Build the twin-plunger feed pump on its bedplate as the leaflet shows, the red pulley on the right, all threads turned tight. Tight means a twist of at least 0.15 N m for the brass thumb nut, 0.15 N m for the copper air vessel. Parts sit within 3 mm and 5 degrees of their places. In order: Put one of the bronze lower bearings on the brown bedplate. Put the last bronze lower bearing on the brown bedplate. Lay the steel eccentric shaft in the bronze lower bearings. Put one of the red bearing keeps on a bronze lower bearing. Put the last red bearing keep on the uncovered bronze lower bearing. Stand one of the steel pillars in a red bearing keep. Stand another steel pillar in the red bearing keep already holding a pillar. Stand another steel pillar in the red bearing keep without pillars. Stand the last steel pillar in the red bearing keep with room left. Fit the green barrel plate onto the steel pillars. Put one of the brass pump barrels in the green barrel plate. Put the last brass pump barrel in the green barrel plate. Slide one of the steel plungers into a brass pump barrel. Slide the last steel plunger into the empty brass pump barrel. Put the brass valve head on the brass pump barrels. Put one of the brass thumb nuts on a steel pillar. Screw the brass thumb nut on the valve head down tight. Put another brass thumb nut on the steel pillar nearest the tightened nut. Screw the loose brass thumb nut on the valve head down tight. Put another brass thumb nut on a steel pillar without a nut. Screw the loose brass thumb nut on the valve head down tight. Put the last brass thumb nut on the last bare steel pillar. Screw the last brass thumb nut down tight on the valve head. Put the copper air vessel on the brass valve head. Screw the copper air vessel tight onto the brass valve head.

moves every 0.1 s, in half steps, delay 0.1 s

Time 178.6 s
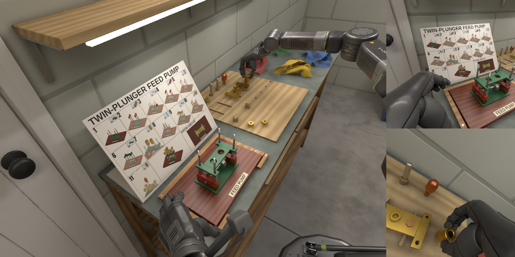C541 R558638504500600500431500573020t515528624i524563625m506565625r491540563l479540556e640584443 L494615307529579554573518434096t515512623i521394624m504394625r487393622l472396602e539598200

R488416459t501509498i499496499m500495498r500500497l500501498
R477432427500498500500t501510498i499495499m500494498l500501498
R466452398t501511497r500500497l500501498
R461466386l500501498
R460472381499498499500r499501498l500501498
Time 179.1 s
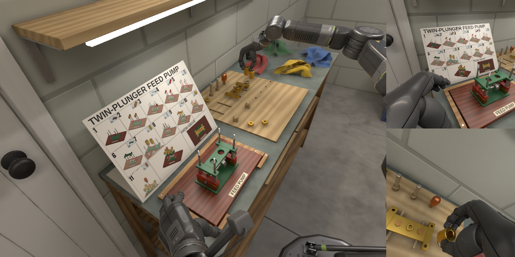C541 R553624490499600500431500572019t515529624i524563625m507565625r491540559l479541553e643584442 L494615307529579554573518434096t515512623i521394624m504394625r487393622l472396602e539598200

R460474381m499493497l500501498
R460474381499496499500e480484504
R460472381i499494498r500501499e475480501
R460472381e466474501 Le500496500
R460474381500498500500e457472499
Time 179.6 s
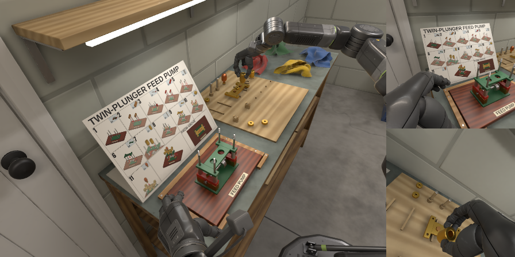C541 R543618462500600500429500571019t515529624i524563625m506564625r490542557l478542551e638580443 L494615307529579554573518434096t515512623i521394624m504394625r487393622l472396602e539597200

R460474381i499495499m500494498r500502499
R461472383500496500500
R461472380
R460472381
R460474381e424454485
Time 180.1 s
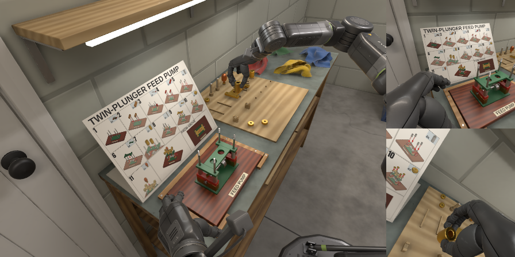C541 R533612434500600500428500569019t515529624i524563626m506564625r490543556l478542551e624572442 L494615307529579554573518434096t515512623i521394624m504394625r487393622l472396602e539597200

R461474383497498500500e418452477
R461472383e418450471
R461472383500496500500e414452464
R461472383
R460474381
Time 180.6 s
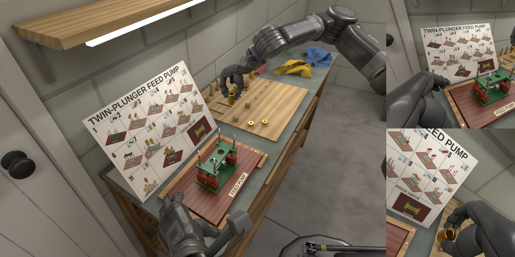C541 R523607406500600500427500568019t515529624i524563626m506564625r490543556l478542551e604561434 L494615307529579554573518434096t515512623i521394624m504394625r487393622l472396602e539597200

R461474383499498501500
R461474383e415460436
R463472384499498501500e419460428
R461472383500498500500e419464420
R461474383e423472415
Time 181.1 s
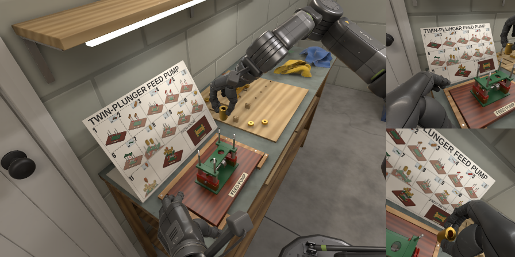C541 R513601378499600500426500567019t515529624i524563626m506564625r490543556l478542551e584552418 L494615307529579554573518434096t515512623i521394624m504394625r487393622l472396602e539597200

R461478386500496500500e430474411
R468496402
R479522432499498501500
R489552462t500511497i499495498
R497568486
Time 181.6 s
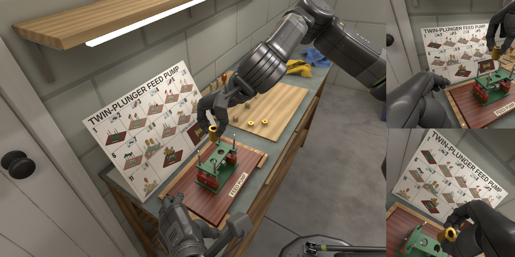C541 R506600356500600500425500566019t515529624i524563626m506564625r490543556l478542551e572549404 L494615306529579554573518434096t515512623i521394624m504394625r487393622l472396602e539597200

R501568499
R504562501
R503544503e493516502
Re497506500
hold
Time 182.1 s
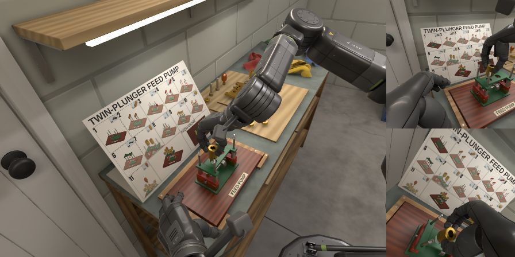C541 R505615354500600499425500566019t515529624i524563625m506564625r490543556l478542551e568556403 L494615307529579554573518434096t515512623i521394624m504394625r487393622l472396602e539597200

hold
hold
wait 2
R503498503
R504500504
hold
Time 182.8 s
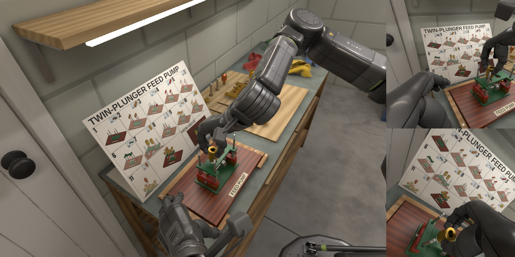C541 R505616354499600499425500566019t515529624i524563625m506564625r490543556l478542551e568556403 L494615307529579554573518434096t515512623i521394624m504394625r487393622l472396602e539597200

hold
hold
R501502501503500497500
R501508501506500497500
R501512501506500497500
R503512503
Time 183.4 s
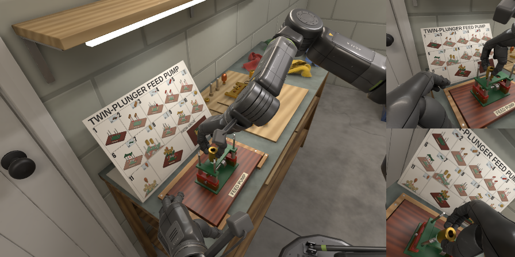C541 R505618354501600502425500566019t515529624i524563625m506564625r490543556l478542551e567557403 L494615307529579554573518434096t515512623i521394624m504394625r487393622l472396602e539597200

R503512503
R503510503
R501506501
hold
hold
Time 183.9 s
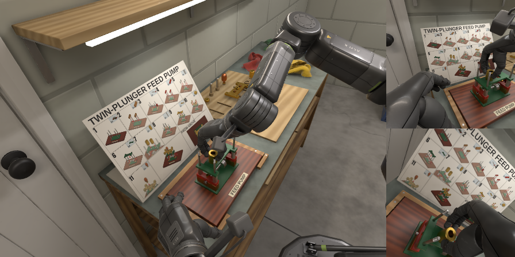C541 R505620355501600502425499566019t515529624i524563625m506564625r490543556l478542551e566558403 L494615307529579554573518434096t515512623i521394624m504394625r487393622l472396602e539597200

hold
Rt500505499i500498500m500497499
Rt501500500i500499500m500499500
Rt500499500i500501500m500501500
Rt500499500i500502500m500502500
Rt500498500i500503500m500503500
Rt500497500i500503500m500503500
Rt500493500i500508500m500507500r500498504l500499503
Rr500499503
Rt500496500r500498507l501498506
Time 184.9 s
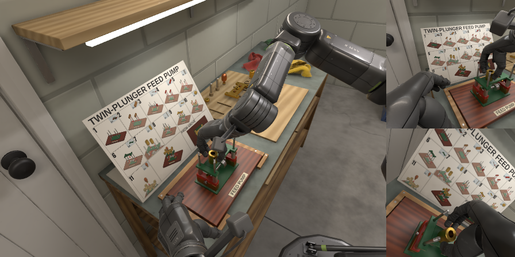C541 R505620354501600502425499566033t515523625i524570625m506571625r490542558l478541552e566558403 L494615307529579554573518434096t515512623i521394624m504394625r487393622l472396602e539597200

Rr500499504l500499503
Rm501500500r500500504l500500503
Rr500500502l500500502
R503492503r500500502
R503480503r500500502
R503456503r500500502l500500501
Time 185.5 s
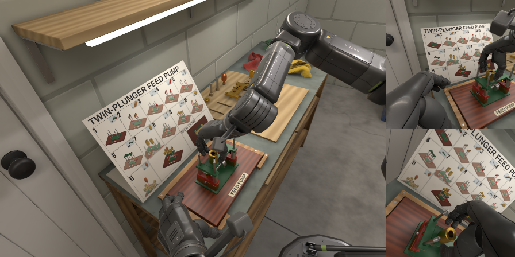C541 R505620355501600502425499566038t515520625i524573625m507573625r490541564l478540558e566558403 L494615307529579554573518434096t515512623i521394624m504394625r487393622l472396602e539597200

R503430500r500499501
R511426521r500499501e527466514
R527444560500498500500l501499501e547476546
R539474596500496500500e568492579
R546494616500494500500
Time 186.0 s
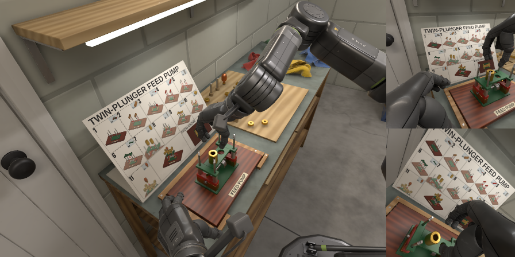C541 R508607361501600502424499565038t515520625i524573625m507573625r490540566l479539559e575552410 L494615306529579554573518434096t515512623i521394624m504394625r487393622l472396602e539597200

R549506618499494499500
R547508617500494500500
R549508615500494500500e594534578
R547510617500494500500e601534571
R549510618e602536561
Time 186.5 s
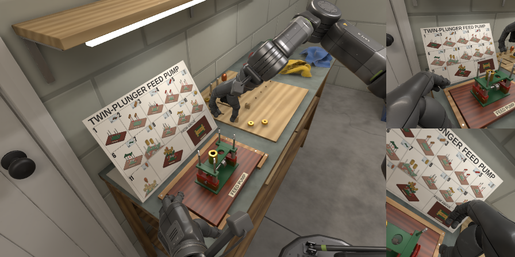C541 R517608386501600502421500562038t515520625i524573625m507573625r490540566l479539560e592558427 L494615307529579554573518434096t515512623i521394624m504394625r487393622l472396602e539597200

R549510618500496500500e603544554
R547508617500494500500e602548545
R549508615500494500500e601548535
R547508617500494500500e597548527
R547508617e591546519
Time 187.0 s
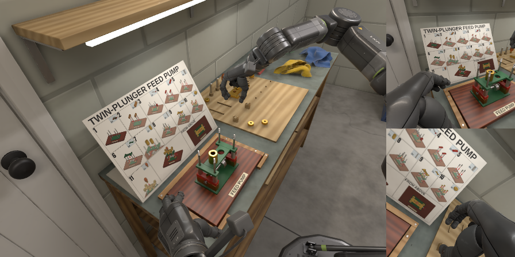C541 R529611414501600501418500558038t515520625i524573625m507573625r490540566l479539560e617568440 L494615307529579554573518434096t515512623i521394624m504394625r487393622l472396602e539597200

R547508617500496500500e584544512
R547510614500496500500e578542507
R547508614501494501500
R549510615501494501500
R549508615500494500500
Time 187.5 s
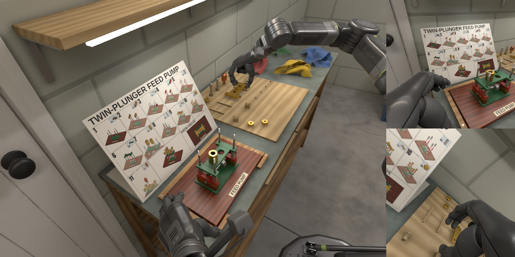C541 R540614442501600501416500554038t515520625i524573625m507573625r490540566l479539560e637578443 L494615307529579554573518434096t515512623i521394624m504394625r487393622l472396602e539597200

R547508614500494500500
R547508614
R549508615501496501500
R547508614500494500500
R547508614500494500500
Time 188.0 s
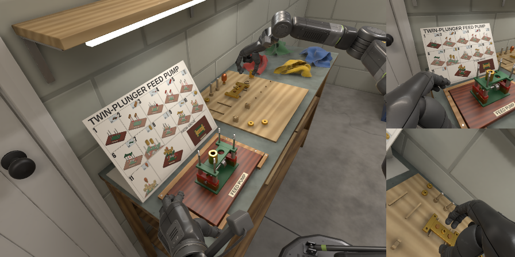C541 R552617473500600500414500550038t515520625i524573625m507573625r490540566l479539560e647585442 L494615307529579554573518434096t515512623i521394624m504394625r487393622l472396602e539597200

R546506616501494501500
R547508614501496501500
R546510613501494501500
R546518610500494500500
R539530596e452482505 Le499500501
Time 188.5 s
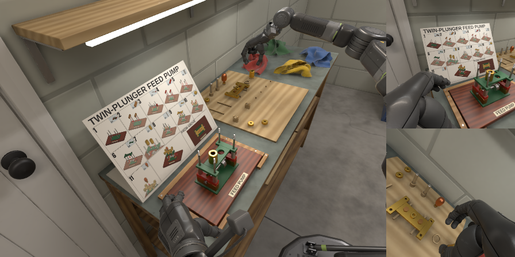C541 R562619499500600499411500546038t515520625i524573625m507573625r490540566l479539560e644584442 L494615307529579554573518434096t515512623i521394624m504394625r487393622l472396602e539597200

R531544572503498500500
R522550547
R514554523
R506540508
R503522500
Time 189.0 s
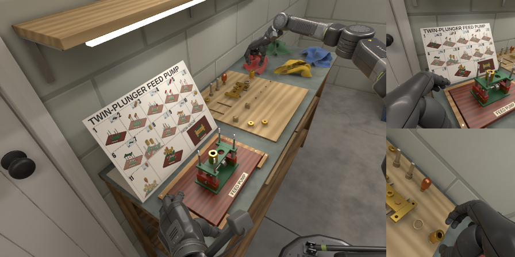C541 R568630515500600500410500544038t515520625i524573625m507573625r490540566l479539560e635582443 L494615307529579554573518434096t515512623i521394624m504394625r487393622l472396602e539597200

R501504499
hold
hold
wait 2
R500496494
hold
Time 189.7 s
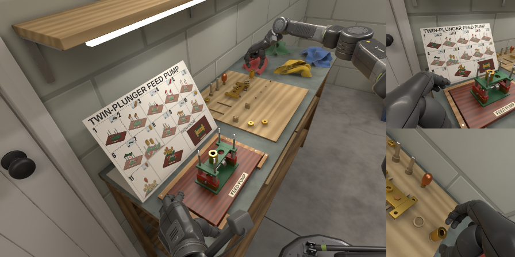C541 R568633515500600500410500544038t515520625i524573625m507573625r490540566l479539560e635583443 L494615307529579554573518434096t515512623i521394624m504394625r487393622l472396602e539597200

R500494494
hold
hold
hold
R496510499500498500500
R489522500
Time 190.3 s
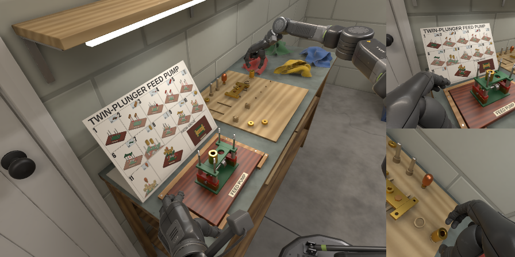C541 R568633515500600500410500544038t515520625i524573625m507573625r490540566l479539560e635583443 L494615307529579554573518434096t515512623i521394624m504394625r487393622l472396602e539597200

R489530500
R494528500
R500526497
R501522499
R503512497
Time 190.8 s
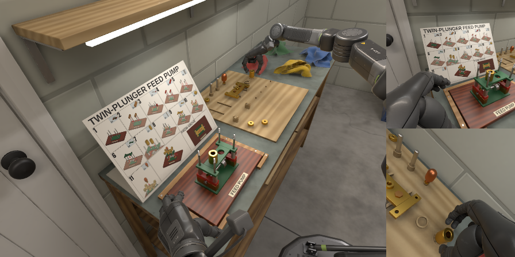C541 R566641515500600500410500544038t515520625i524573625m507573625r490540566l479539560e632585443 L494615307529579554573518434096t515512623i521394624m504394625r487393622l472396602e539597200

R501502499
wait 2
Rt500506500i500495500m500495500
hold
Ri500495500m500494500
Rt500505500i500495500m500494500
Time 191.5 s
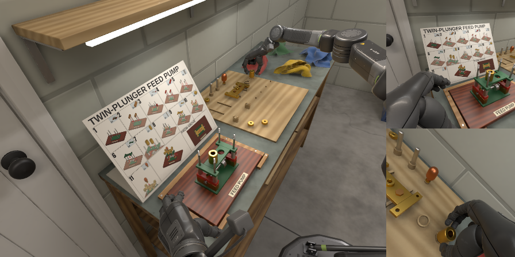C541 R566642515500600500410500544029t515525625i524569625m507569626r490540566l479539560e632585443 L494615307529579554573518434096t515512623i521394624m504394625r487393622l472396602e539597200

Rt500505500i500495500m500494500
Rt500505500i500495500m500494500
Rt500500499i500494500m500499500
Rt500503499i499499500m500497499
Rt501508498i499498499m499496498r500500498l500500499
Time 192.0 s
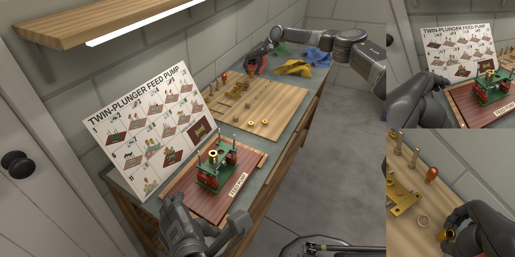C541 R566641515500600500410500544021t515527625i524562626m507564626r490540566l479539560e632585443 L494615307529579554573518434096t515512623i521394624m504394625r487393622l472396602e539597200

Rt501513497i499497498m499494497r500500497l500500497
R503486497t501510498m500496498l501500497
R501468499m500496498r500500497
R498440493r500500497l501501498
R495418485m500495498r500500497l500500498
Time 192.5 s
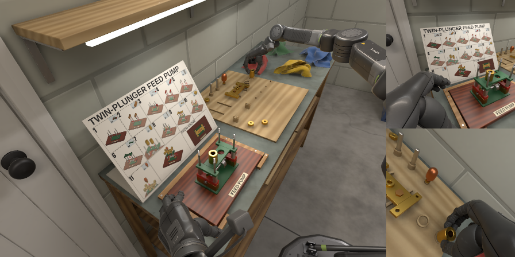C541 R567640515500600500410500544020t515528624i524563625m506564625r490540563l479539557e632585443 L494615307529579554573518434096t515512623i521394624m504394625r487393622l472396602e539597200

R487416458
R474432425500498500500t500511497i499495499m500494498r500500497l500500498
R466454395500496500500t500512497l500501498
R461466383500496500500r500501497l500501498
R458472380500496500500l500501498
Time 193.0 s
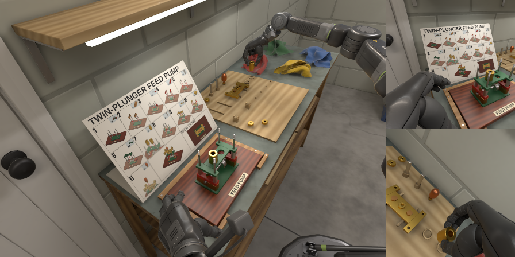C541 R561624500500600501409500542019t515529624i524563625m506564626r491540559l479540553e644584442 L494615307529579554573518434096t515512623i521394624m504394625r487393622l472396602e539597200

R458472380497496500500t501512497m500493498
R458472380497494500500r499501499l500501499
R460474379
R458474380500496500500
R458474380500496500500i499494498m499493497r500502499
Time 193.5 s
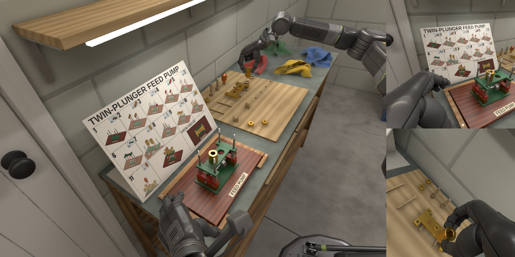C541 R552619475500600500408500540019t515529624i524563625m507564626r490541557l478541551e647585442 L494615307529579554573518434096t515512623i521394624m504394625r487393622l472396602e539597200

R460472381e478482504
R458472380499496501500e470476503 Le499504501
R458472380499496501500e463470504
R460474381500494500500e455470502
R458470377e445462501
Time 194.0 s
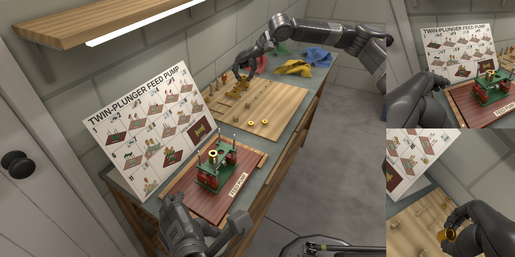C541 R541613444499600500407499537019t515529624i524563625m506563626r490543556l478541551e639579442 L494615307529579554573518434096t515512623i521394624m504394625r487393622l472396602e539598200

R461474380499496499500e439460498
R460472381497496500500e432456494
R460474381500496500500e427452490
R460472381500496500500e420448484
R460474381500496500500e417450478
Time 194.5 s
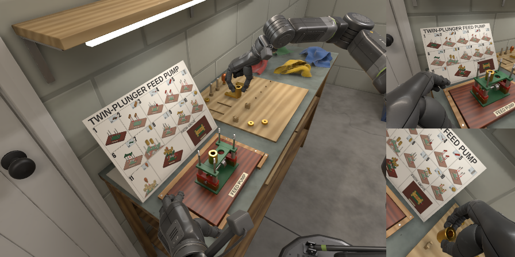C541 R531607416500600500406500534019t515529624i524563625m506563626r490543556l478541551e623568441 L494615307529579554573518434096t515512623i521394624m504394625r487393622l472396602e539598200

R460472381499496501500e415450471
R460474381499496501500e409452463
R461472380500496500500e410448456
R461474383500496500500e409450446
R460474381500496500500e411454440
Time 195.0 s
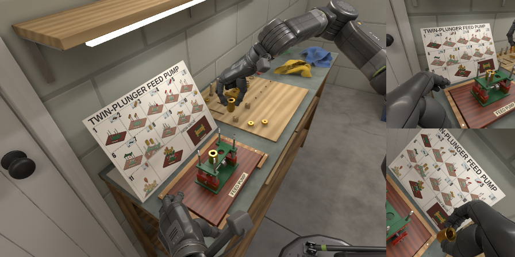C541 R521602390500600500405500531019t515529624i524563625m506563626r490543556l478541551e606559434 L494615307529579554573518434096t515512623i521394624m504394625r487393622l472396602e539598200

R460476384499496501500e414460434
R466494398499496501500e425472439
R476522426
R488552459500498500500t500512497i499495499
R496568483
